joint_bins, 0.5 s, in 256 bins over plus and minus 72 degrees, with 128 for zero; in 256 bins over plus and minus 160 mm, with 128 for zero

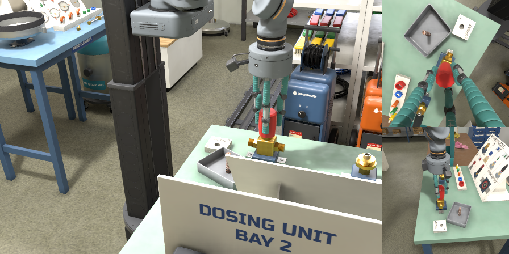R joints 42 1 48 88 -13 51 -121, 489 -393 109, 0 0 -100, -91 42 -1, 42. Torso joints 853. Camera 694 -1343 654, -35 80 -50, 93 37 -5

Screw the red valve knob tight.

125 132 128 128 128 128 148 64 128
